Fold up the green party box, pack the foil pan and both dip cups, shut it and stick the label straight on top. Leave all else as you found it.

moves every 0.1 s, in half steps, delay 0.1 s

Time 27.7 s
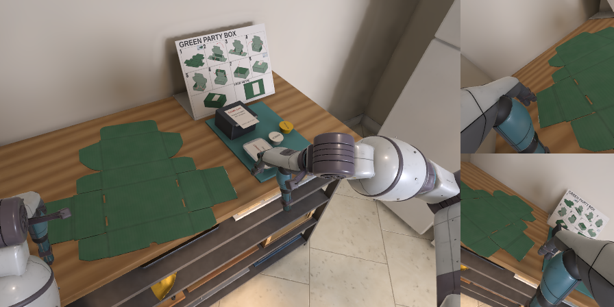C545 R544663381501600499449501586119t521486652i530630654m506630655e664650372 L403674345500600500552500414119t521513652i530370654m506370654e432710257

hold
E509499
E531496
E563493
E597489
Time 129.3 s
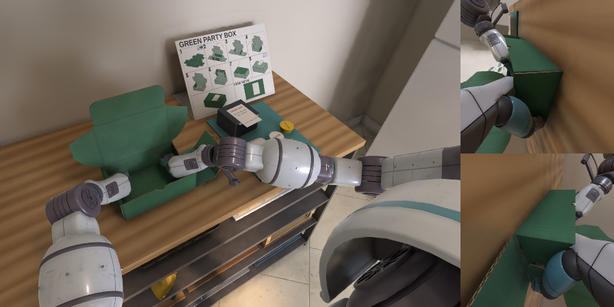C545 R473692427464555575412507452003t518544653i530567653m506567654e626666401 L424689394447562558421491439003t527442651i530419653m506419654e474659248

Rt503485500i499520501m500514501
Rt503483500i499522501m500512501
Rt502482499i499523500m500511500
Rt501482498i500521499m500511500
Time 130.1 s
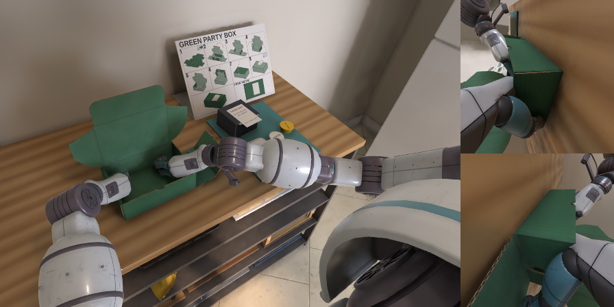C545 R473692427463555575412507452072t523508651i528606652m506594654e626666401 L424689394447562558421491439003t527442651i530419653m506419654e474659248

Rt500530498i501480500m500489498
Rt501526497i501480499m500492498
R502524507t501516497i501486499m500493499
Rt500504500i501494500m500495500
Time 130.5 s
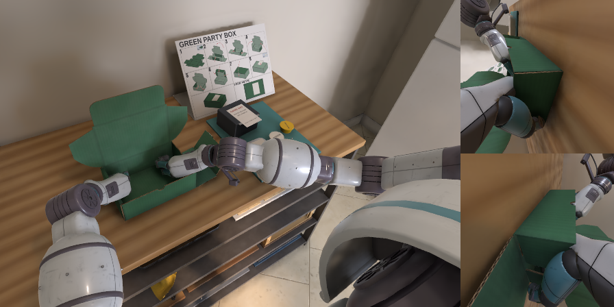C545 R472692427463555575412507452030t522536650i529588653m506584653e626666401 L424689394448562558421491439003t527442651i530419653m506419654e474659248

R500522506t499497502i500499501m500496501
R500520506509498508500t499495502m500497501
R500516508499494507500t500495502i500502501
R502508510488490508500t500496501i501503501
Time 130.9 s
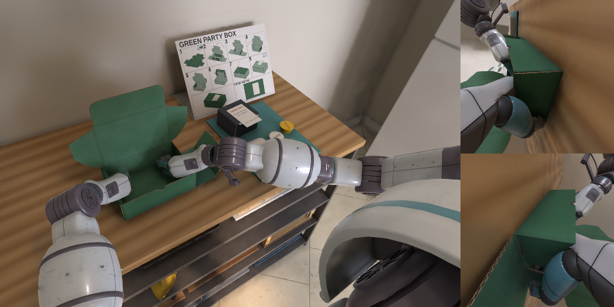C545 R473692427463555575412507452023t522538651i529582653m506578653e626666401 L424689394448562558421491439003t527442651i530419653m506419654e474659248

R504496507479490499500t500496501i501504501m500500501
R507482501474488490500t500499501i501501501m500498501
R510464493471488484500t500497501i500500501m500507501
R516448482464492480500t500494500i500503500m500511500
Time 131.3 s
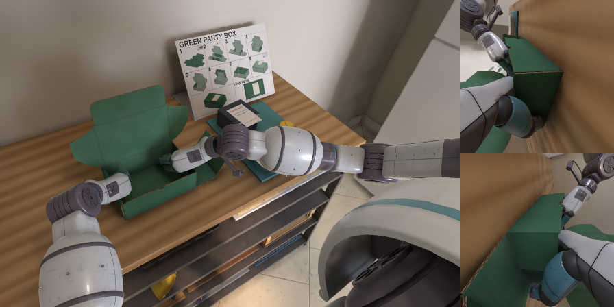C545 R474690427460567563416501446028t522533653i530585654m506577654e628659411 L424689395448562558421491439003t527442651i530419653m506419654e474659248

R530422473450510478500t500491500i500507500m500514500
R540406475437528477500t500490500i500510500m500512500
R542422496437544485500t500492500i500508500m500508500
R543450521445558498500
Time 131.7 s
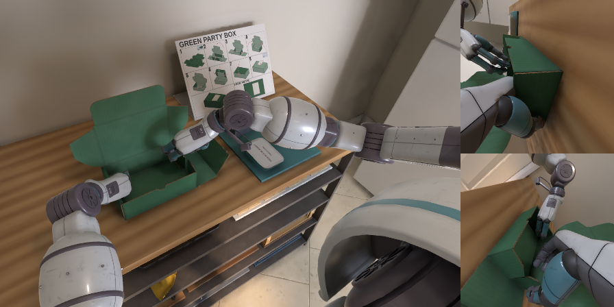C545 R481674421475589538412495453047t522525653i530591655m506592654e625649420 L424689395448562559421491439003t527442651i530419653m506419654e474659248

R544472538451566503500m500502500
R544478547454568506500
R543482548455568507500
R546486548456568509500
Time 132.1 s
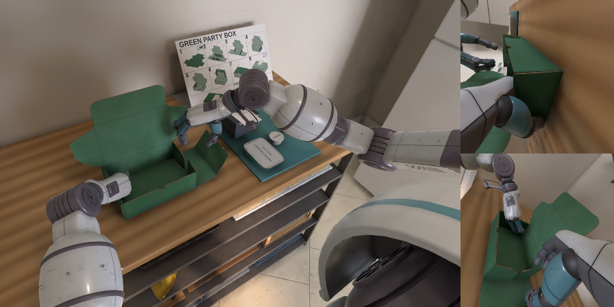C545 R491665426484598510401484501056t522520653i530596654m506596654e631654416 L424689395448562558421491439003t527442651i530419653m506419654e474659248

R551500551458568510500
R560520556459568514500
R570552563461568518500
R573582563467564521500
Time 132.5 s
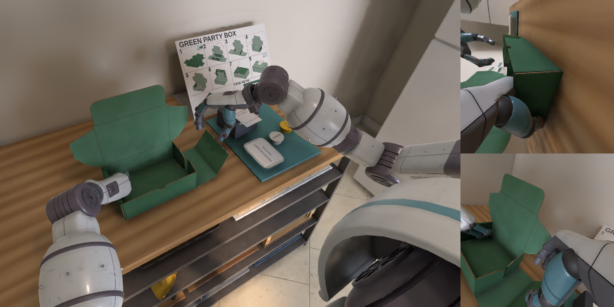C545 R502663436475596488417485554056t522520653i530596654m506596654e639663407 L424689395448562558421491439003t527442651i530419653m506419654e474659248

R545612539477556516500
R513622512486546512500
R497584497495526506500
R497534497500510500500
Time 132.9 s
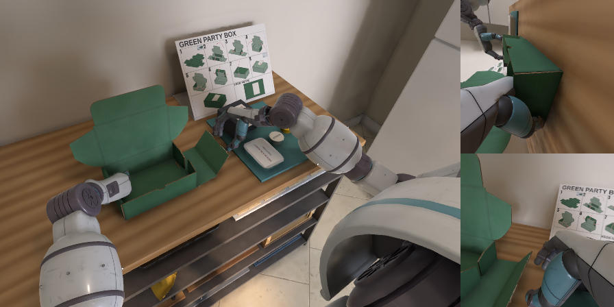C545 R512683444456588483448490585056t522520653i530596654m506596654e648676386 L424689395448562558421491439003t527442651i530419653m506419654e474659248

hold
hold
hold
hold
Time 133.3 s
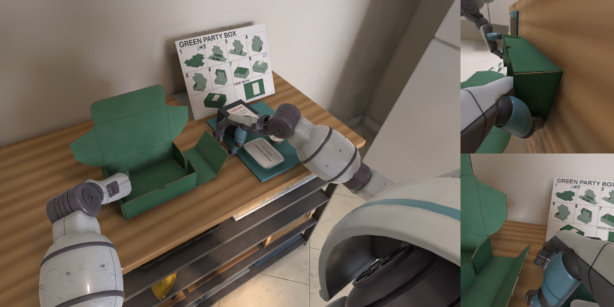C545 R512687444455588485452490587056t522520653i530596654m506596654e648678382 L424689395447562558421491439003t527442651i530419653m506419654e474659248

R496506502
R492510503
hold
hold
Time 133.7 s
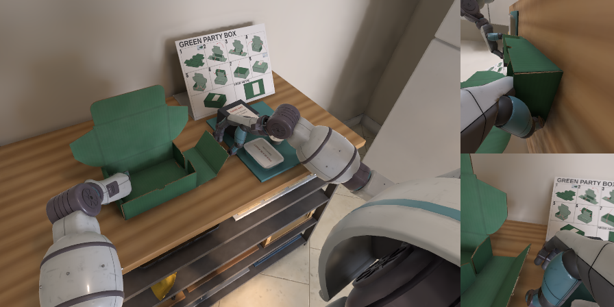C545 R511687444455588486452490587056t522520653i530596654m506596654e647678382 L424689395448562558421491439003t527442651i530419653m506419654e474659248

hold
R481518485500508506500
R464530469502516513500
R458528463500516511500
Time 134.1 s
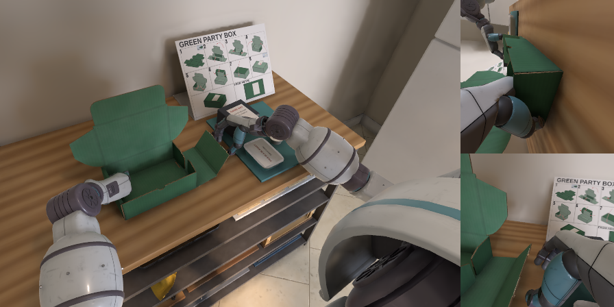C545 R510688443453587487454489588056t522520653i530596654m506596654e646679380 L424689395447562558421490439003t527442651i530419653m506419654e474659248

R461512472500514506500
R470504483500510503500e472508477
R477498487500508500500e486500500
R481486491e492494517
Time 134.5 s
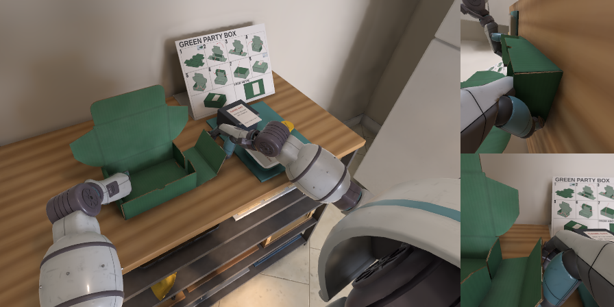C545 R502691437447584492464486592056t522520653i530596654m506596654e639684368 L424689395448562558421491439003t527442651i530419653m506419654e474659248

R480478489500504497500e484496515
R477474487503506497500e475498504
R473472483506506497500t502499501e478496509
R465470479507506498500t504499501e480492522
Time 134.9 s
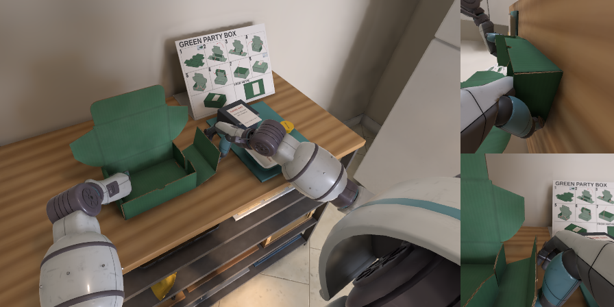C545 R499686434448585495468486593055t518521653i530596654m506596654e636683371 L424689395447562558421491439003t527442651i530419653m506419654e474659248

R461476474510506498500t507498501e480490528
R458480472515506498500t507498501e480490522
R458480472520504499500t506498501e476494508
R459482470526496502500e484500496
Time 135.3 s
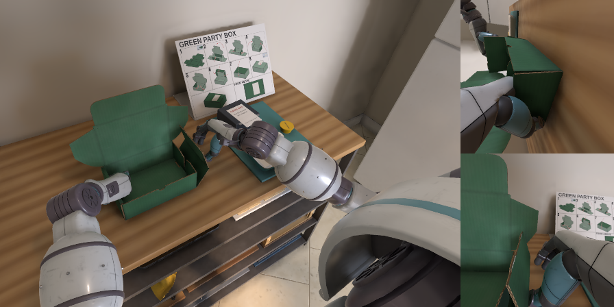C545 R492680430449586504471478593056t521520653i530596654m506596654e632681376 L424689395448562558421491439003t527442651i530419653m506419654e474659248

R462488470531486505500t503499500e501504493
R467492477537468504500e526498513
R470494483542454499500e546478554
R471494487548446487500t501498500
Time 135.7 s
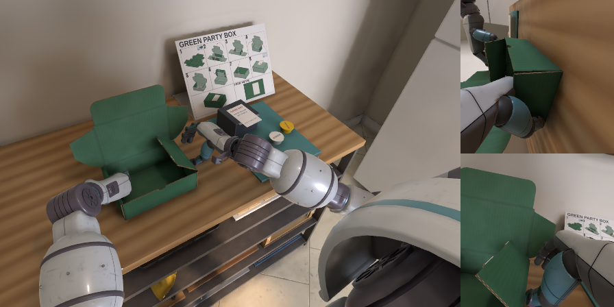C545 R484676424446582517461457582056t523520654i530596654m506596654e632680377 L424689395448562558421491439003t527442651i530419653m506419654e474659248

R470496491550446476500
R469502493553448470500t502500500
R469504495557450471500
R472510498557452471500e492410611
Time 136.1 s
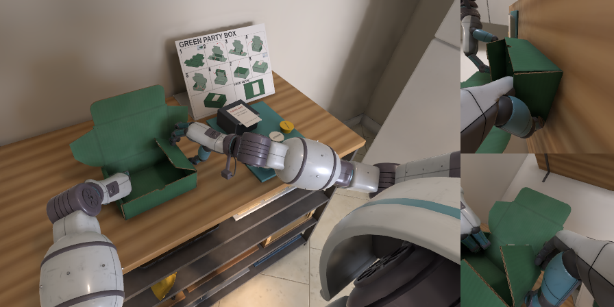C545 R479674422450582529428442539059t522517654i530596654m506596654e638667400 L424689395447562558421490439003t527442651i530419653m506419654e474659248

R472516501556452470500t501503499
R473520502557452468500
R476524502557452471500t500503499
R482532505553454476500t499503500
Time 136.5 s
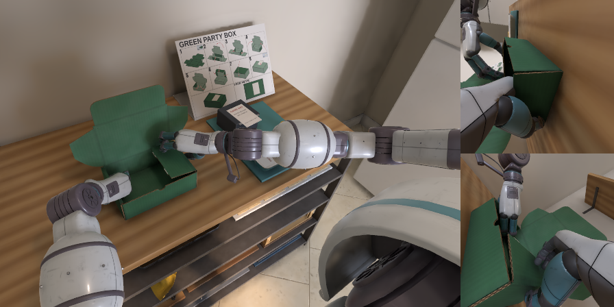C545 R474676422454575547412454486058t523518653i530596654m506596654e634648422 L424689395447562558421490439003t527442651i530419653m506419654e474659248

R486536506546460480500
R492526506528476488500
hold
R497504503499498499500
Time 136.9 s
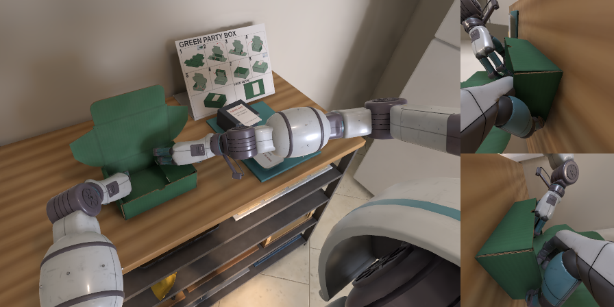C545 R471681423449563558416477451056t522520653i530596654m506596654e630634432 L424689395447562558421491439003t527442651i530419653m506419654e474659248

hold
hold
R499520507503496497500t499500500m500498500
R502534513507492496500m500495500
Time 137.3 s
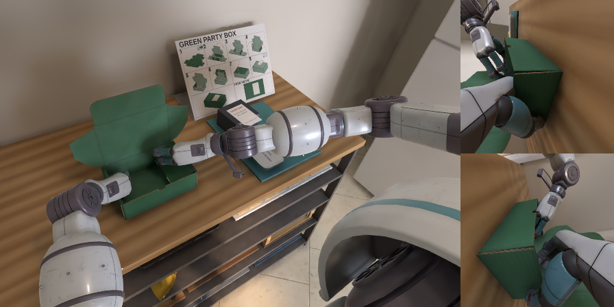C545 R471681423448564557416477450056t522520653i530596654m506596654e630633432 L424689395447562558421491439003t527442651i530419653m506419654e474659248

R503532514505494494500t500499500
R502522513503498491500m500495500
R497518509501498490500m500495500e485470516
R497516509501500490500i501500500m500495500e484468515
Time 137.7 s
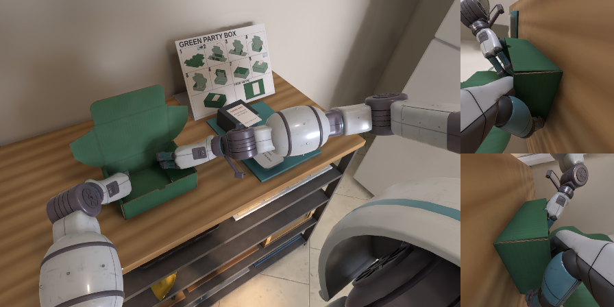C545 R473686425449564558418482446054t521520653i530597654m506591654e629631434 L424689395447562558421491439003t527442651i530419653m506419654e474659248

R500514508501500490500m500495500e485470513
R500514508500500489500m500495500e485472513
R500512508500500489500t501512499i500492499m500497499
R500512508500500489500t502526496i499484498m500493498
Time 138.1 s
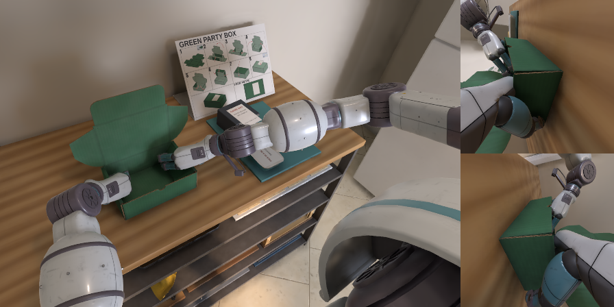C545 R473689426453566558417488446052t521520653i530597654m506586655e626625436 L424689395447562558421491439003t527442651i530419653m506419654e474659248

R500508508501500490500t503534492i499479496m501490496
R502506507501500490500t502524493
R502504504500500492500t501518494i500484496m500488497
R500504503498500493500t500516495
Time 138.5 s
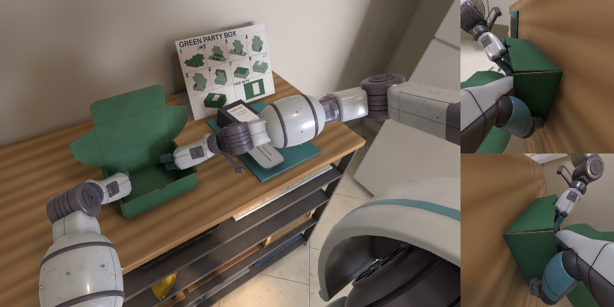C545 R474690427457569558416494445020t523542650i530584653m506580652e623620439 L424689395448562558421491439003t527442651i530419653m506419654e474659248

R502506504t501519493i500483495m500488497
R503508506499500499500t501520493i500484496
R506508505497500500500t501523492i500481495m501486497
R504508507496502502500m501486496
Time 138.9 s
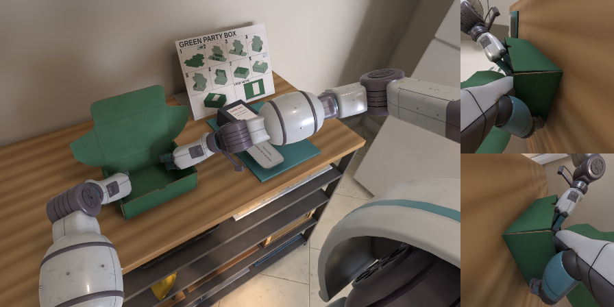C545 R474690427458570558417496445019t523542650i530583653m505579653e622617440 L424689395448562558421491439003t527442651i530419653m506419654e474659248

R506508508
R505510510499502501500
R505510510499500501500
R505508510497500500500 L499528501504500507500
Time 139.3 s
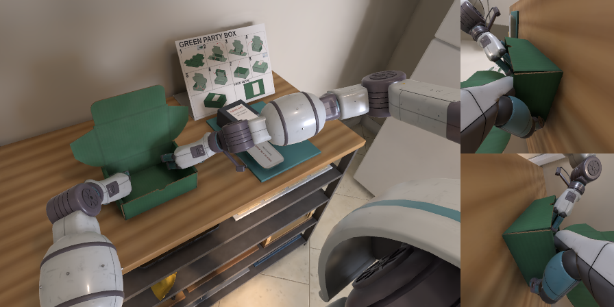C545 R475690427457570557417493445017t523543650i530581654m505578654e624619439 L424689395448562558421491439003t527442651i530419653m506419654e474659248

hold
R502508507499502499500
hold
hold
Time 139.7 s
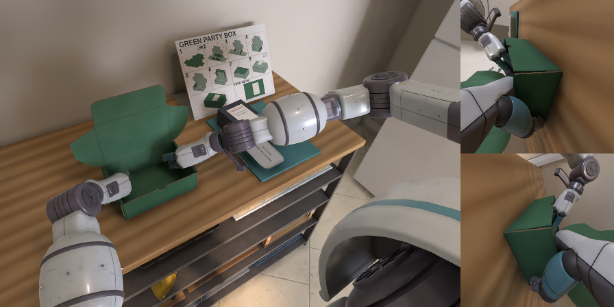C545 R475690428456570556417492445011t523546650i530578653m506577653e625619439 L424689395448562558421491439003t527442651i530419653m506419654e474659248

hold
hold
hold
R500508506
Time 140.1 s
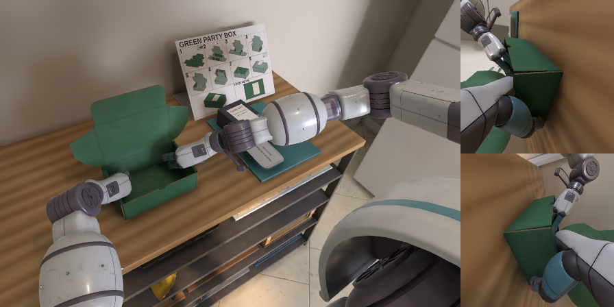C545 R475690428456570556417492445011t523546650i530577653m506576653e625619439 L424689395448562558421491439003t527442651i530419653m506419654e474659248

hold
Rt501522491i499483494m501483495
R500506506t501523491
R500504506t501524491m501483495
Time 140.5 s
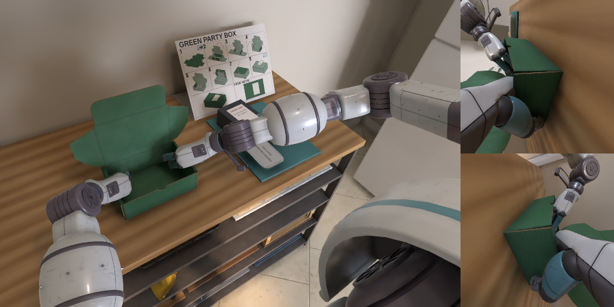C545 R475690428456570556417492445009t523547650i530576652m506575653e625619439 L424689395448562558421491439003t527442651i530419653m506419654e474659248

Rt502523491i500488496m501484494
Rt502524490i501487496
hold
hold
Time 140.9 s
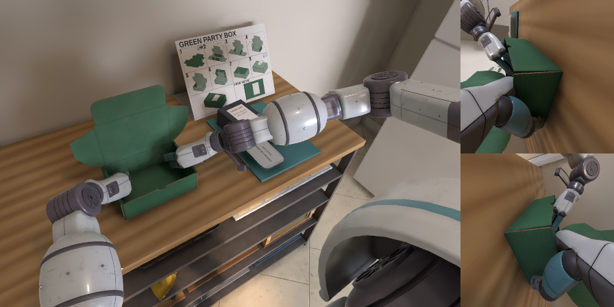C545 R476690428456570556417492445004t523548650i530572652m506573654e625619440 L424689395448562558421491439003t527442651i530419653m506419654e474659248

hold
R497508506503504508500
R497514506509506517500
R499518504510506515500i499488495m501483492
R497520506510506510500
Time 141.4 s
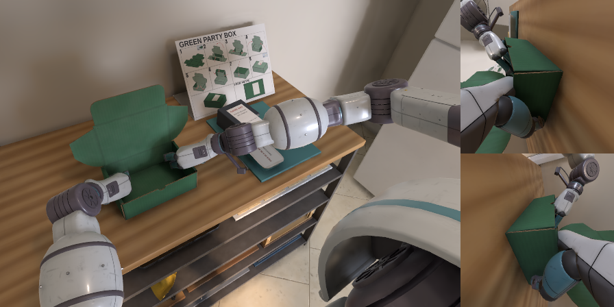C545 R475690428453566559417489446004t523548650i530571652m506573655e628625436 L424689395447562558421491439003t527442651i530419653m506419654e474659248

R497524506512504508500
R499528507513502509500t503525489i499486494m499484493
R499534507516502509500
R497538506517502511500
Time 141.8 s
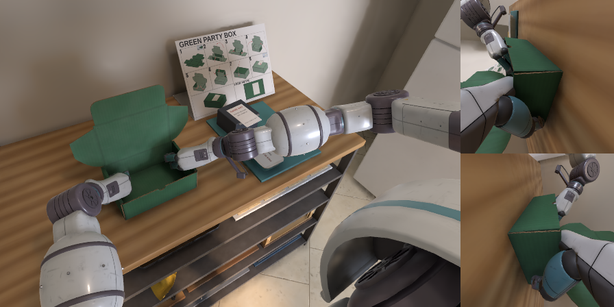C545 R476690428453564561416488448004t522548650i530571652m507574655e630630434 L424689395447562558421491439003t527442651i530419653m506419654e474659249

R496540507519502512500
R496544507516502512500
R497548506
hold
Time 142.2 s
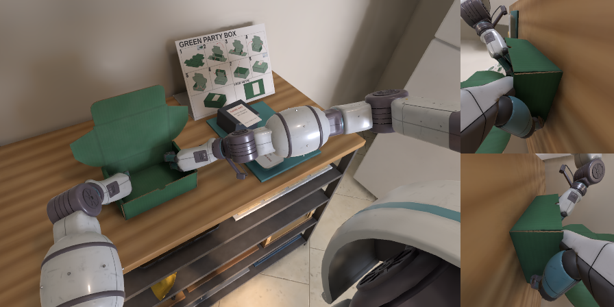C545 R475690428453560565416492446004t525548650i530572652m506574656e629629434 L424689394447562558421491439003t527442651i530418653m506419654e474659249

hold
hold
R497538500497502503500t499512495i500492497m500492496 L500522503504500501500t500485493i500508498m500506498
R497526500496502493500t499500500i500499500m500499500 L503518503504500496500t499500500i500501500m500501500
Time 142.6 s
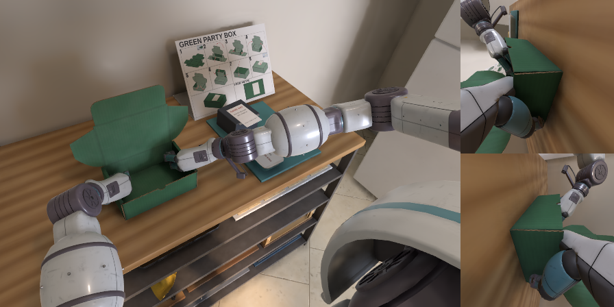C545 R475689429453559565416493446004t527549650i530572652m506574656e628628435 L424689394447562558422491439003t527442651i530418653m506419654e474660249

R496518499498502493500t501499500i500499500m501500500 L502514504504500493500t500501500i500499500m500499500
R496506502507500496500t503499500i500501500m501501500e489492500 L504510504503500491500
R497498500506500497500 L504506504503500491500t502499499i500498500m500498500
R497496500504500498500t502500500i500501500m500501500 L504504504503500491500i500498500
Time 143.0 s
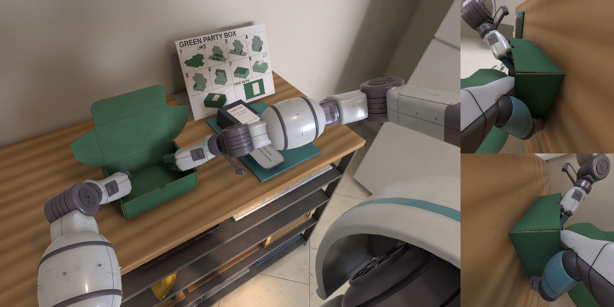C545 R476691428460567562415498447008t525546651i530574653m506575656e624622438 L425690395452566558421496438008t525446652i529418653m505418654e474660249

R498500496t501496500i500505500m500505500 L506504503t501502499i500495500m500495500
Rt498490501i500509501m500509499 Lt498512500i500492501m500494500
R501506496t495488502i500508502m500507499 Lt496519500
Rm500503499 Lt496519501m500499501
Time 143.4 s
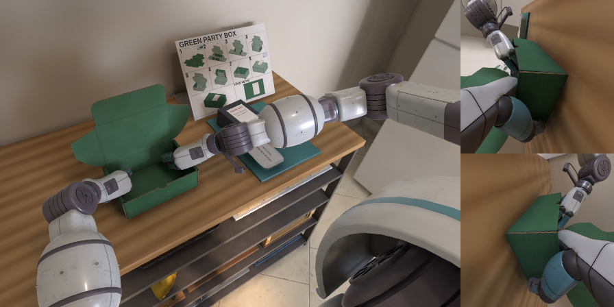C545 R475690429460567563415500447019t526540651i530579653m506580655e623620439 L425689396454567558421500438018t526451652i529412654m505413654e474660250

R501508499499500499500t497497501 Lt497510501
Lt498503501i500501500m500502500
L501508496i500502500m500503499
L503510494t500499500
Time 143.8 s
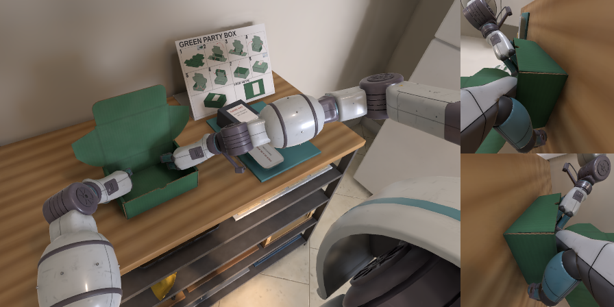C545 R475690428460567563415500447031t522533653i530583655m506583654e623620439 L425689396454567559421500438037t522468653i529409654m505412655e475660250

L503508494i500502500m500502500
Li500503501m500502501
Lm500502500
Li500503500
